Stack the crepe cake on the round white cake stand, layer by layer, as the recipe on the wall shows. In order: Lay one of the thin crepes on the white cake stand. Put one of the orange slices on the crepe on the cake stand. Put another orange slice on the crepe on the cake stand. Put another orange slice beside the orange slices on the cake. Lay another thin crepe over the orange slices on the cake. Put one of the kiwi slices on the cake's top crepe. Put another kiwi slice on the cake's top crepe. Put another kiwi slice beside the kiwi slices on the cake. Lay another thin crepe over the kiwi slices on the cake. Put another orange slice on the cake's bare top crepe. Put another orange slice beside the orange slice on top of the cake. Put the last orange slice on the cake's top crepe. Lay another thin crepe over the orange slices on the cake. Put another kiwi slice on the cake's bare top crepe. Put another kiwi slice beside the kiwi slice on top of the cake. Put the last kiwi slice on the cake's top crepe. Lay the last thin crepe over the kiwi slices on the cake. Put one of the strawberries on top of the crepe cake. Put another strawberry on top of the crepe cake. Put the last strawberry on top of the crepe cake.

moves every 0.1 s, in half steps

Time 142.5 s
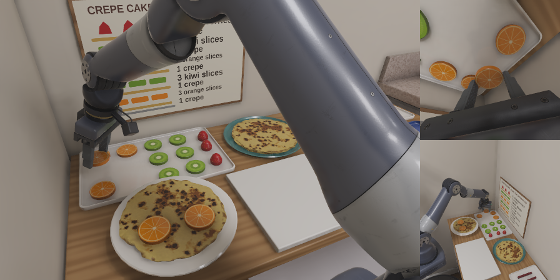C533 R429599380467594508477500403053e505501327

hold
hold
R524492485500508502500
R548484467500516502500
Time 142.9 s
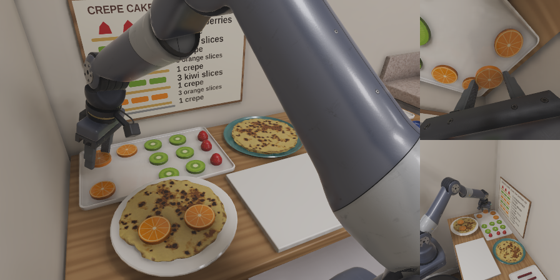C533 R432598378467594509473500404052e506500326

R568476454500518500500
R579478445500518500500
R589478439500518500500
R590478439500518500500
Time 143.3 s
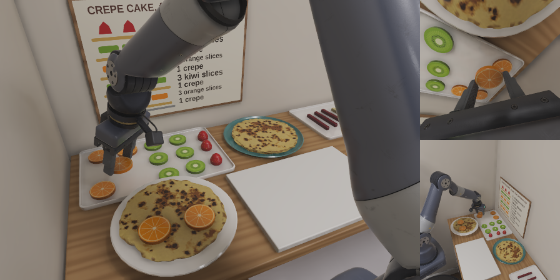C533 R447594368468594513462500408052e517486316

R590484439500518498500
R590492437500518498500
R588498437500518500500
R585502442500516500500
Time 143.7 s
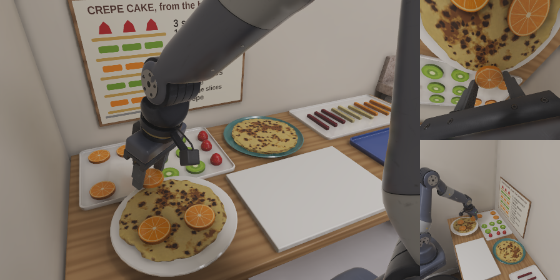C533 R469592353470594519448500415052e530477304

R568516454498510498500
R544530470498504498500
R522530485
R507520495500500500516
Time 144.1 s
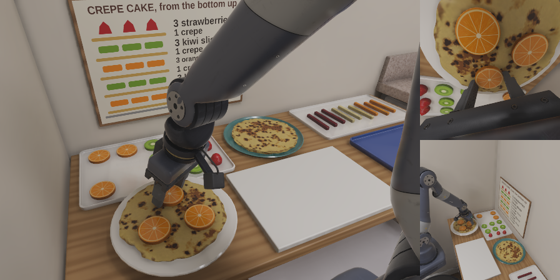C533 R477597347471594519445500416052e534475301

R502510500
hold
hold
hold
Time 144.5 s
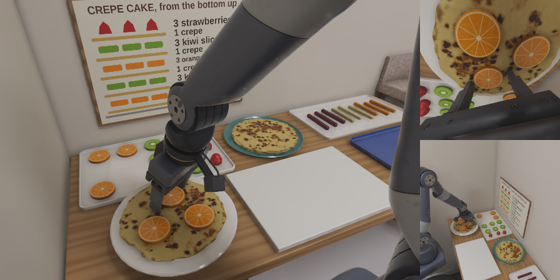C533 R478598347471594519445500416068e533475302

hold
R508480511
R515462524500502500490
R531468550495510497474
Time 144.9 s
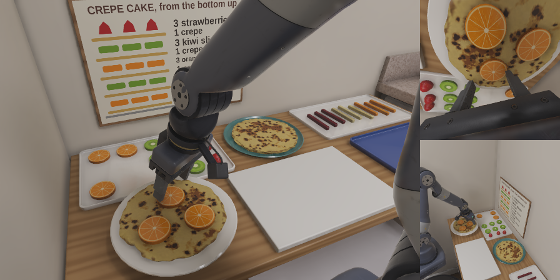C533 R480593351471594519444500417059e536474301

R545484575491518495500
R551496590491522493500
R553500592491524493500
R553504590491524493500
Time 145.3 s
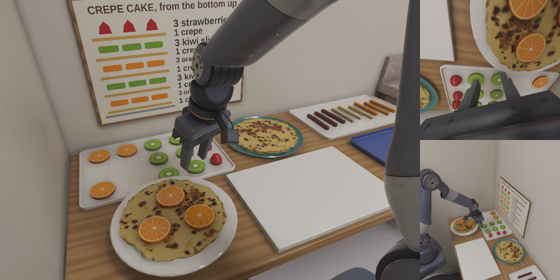C533 R491592371479596516431497428042e537476309

R555506589491524493500
R553508588491524493500
R553510590491524493500
R553510590491522491500
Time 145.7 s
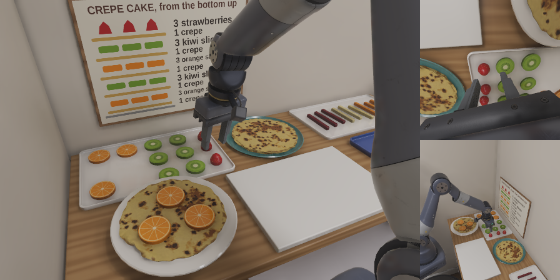C533 R502594391486598512419496442042e537482322

R552510586491522491500
R552510586491524493500
R553510588491524493500
R547510580493522493500
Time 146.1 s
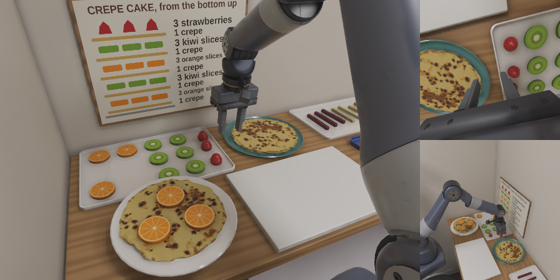C533 R513597410494600506410497457042e538491337

R542512569493522493500
R531518548491524493500
R520522530491522495500
R510514513495512497500
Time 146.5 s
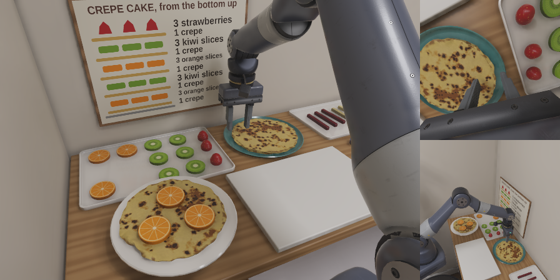C533 R519601420498600500404498472042e539501347

R504504501500504498500
R502498498
hold
R500500498500500500488
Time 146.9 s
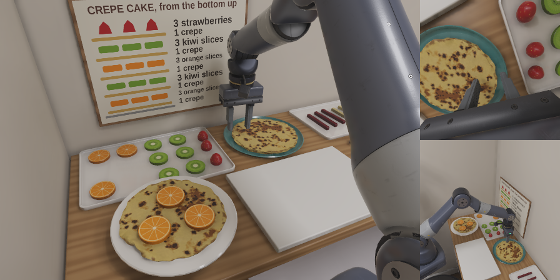C533 R519601420499600500404499473042e539502348

R499508496
R497520492
R497530492
R499534494
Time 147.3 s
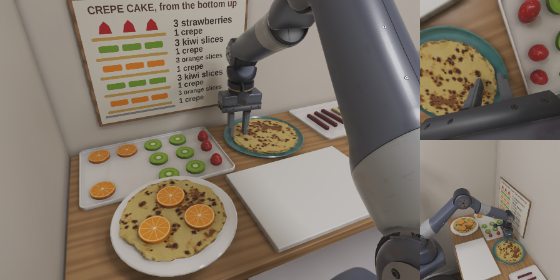C533 R518606419499600499404499473030e538503349

R501526496
R502516498502500500490
R506506499
R508506501500500500490
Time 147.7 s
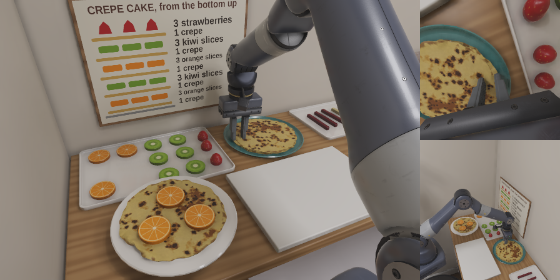C533 R519609419499600500404500473020e538504350

R510506501498500500490
R512504500498500502494
R512506500500500502495
R512506500
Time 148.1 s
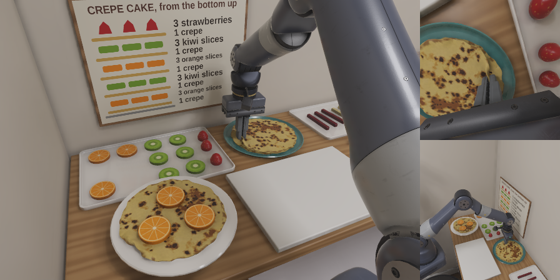C533 R521609420499600500404499473003e540504350

hold
hold
hold
R508492499497500506500
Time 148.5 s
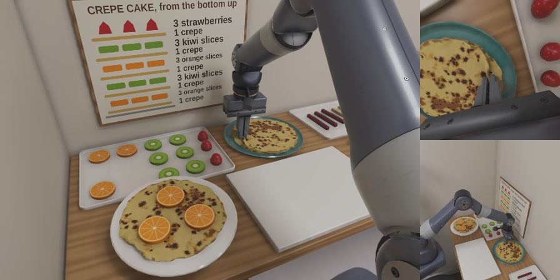C533 R522609420498600500404498473003e540504350

R514480502496500513500
R519470503496500515500
R519466503496500517500
R523466505496500517500
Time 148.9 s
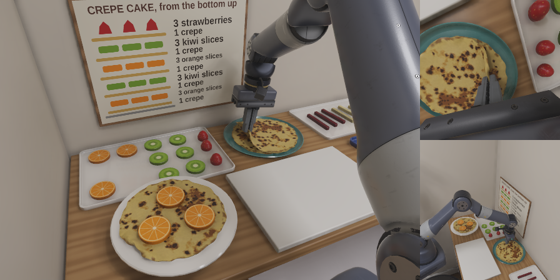C533 R526602421487599497405486473003e545503350

R527466506496500517500
R531466508494500517500
R537466507495500519500
R540468509495500519500
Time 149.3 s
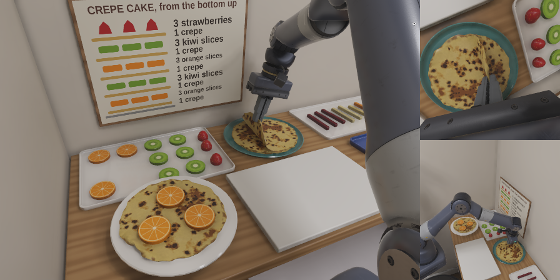C533 R532596423475597493407474474003e552502350

R542466510495500519500
R544462510496500517500
R548458510498500514500
R546456510497500510500
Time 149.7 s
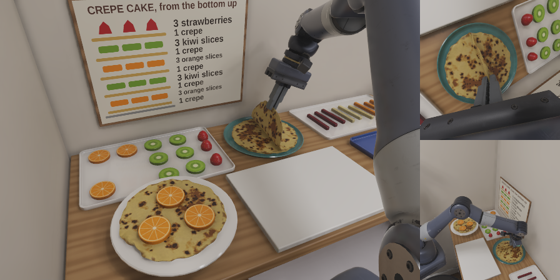C533 R543587426463592490411461475003e560503352

R548456512497500506500
R544454510499500506500
R540450509499500504500
R531448506
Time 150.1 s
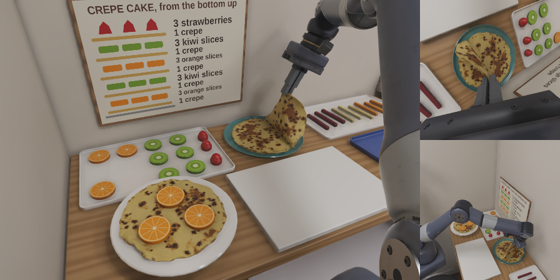C533 R552577428459591489413458475003e566505353

R525446505
R516444502
R508446501
R504448499
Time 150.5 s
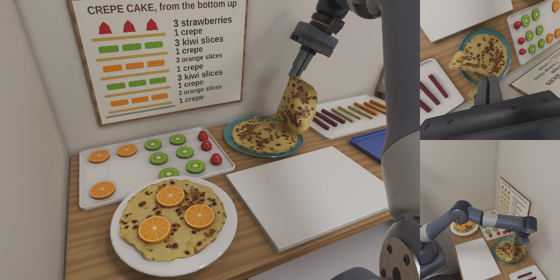C533 R555565429460591489413458475003e567505352

R502456500
R502472498500500502500
hold
R500498498
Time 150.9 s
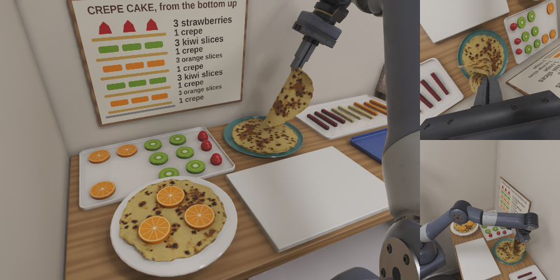C533 R556560429459590489413457475003e568505352

hold
hold
hold
hold
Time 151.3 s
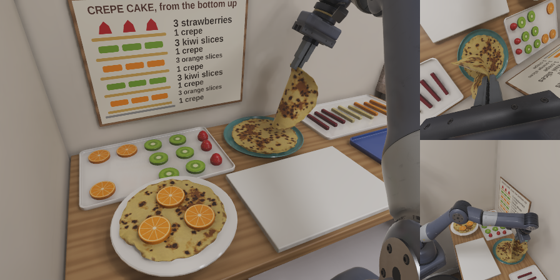C533 R556560429459590489413457475003e568505352

R497498496
hold
hold
hold
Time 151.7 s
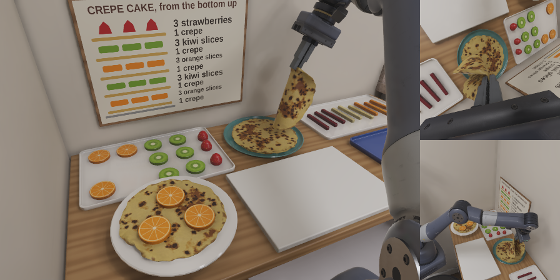C533 R555560429459590489413457475003e568505352

hold
hold
hold
hold
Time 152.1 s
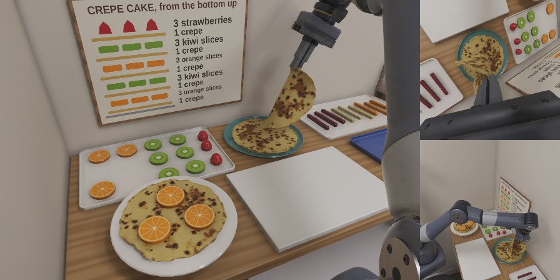C533 R555560429459590489413457475003e568505352

hold
hold
hold
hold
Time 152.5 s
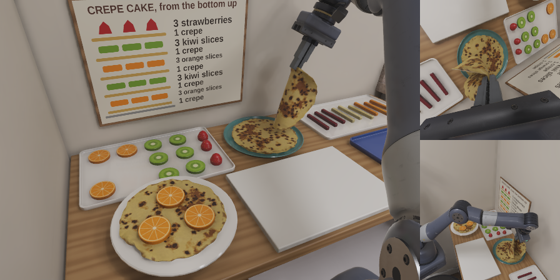C533 R555560429459590489413457475003e568505352

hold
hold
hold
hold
